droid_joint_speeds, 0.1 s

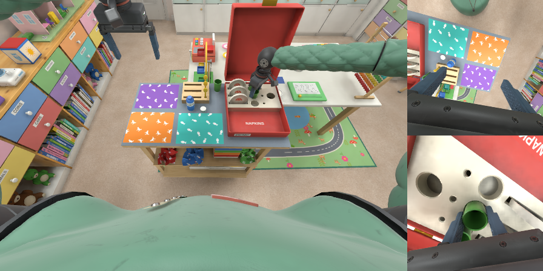R joints 86 50 -110 102 82 -68 10, 754 -280 821, 0 0 -100, -70 71 0, 43. L joints 92 55 -78 130 -81 100 -105, 579 202 1163, 0 0 -100, 0 100 0, 110. Torso joints 714. Base. Head 0 60. Camera 130 0 1455, 49 0 -87, 0 -100 0

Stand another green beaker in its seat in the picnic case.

[-0.01, 0.00, 0.01, -0.01, 0.01, 0.01, -0.01, 0.47, 0.00, 0.00, 0.00, 0.00, 0.00, 0.00, 0.00, 0.00, 0.001, 0.000, 0.000, 0.00, 0.00, 0.00]
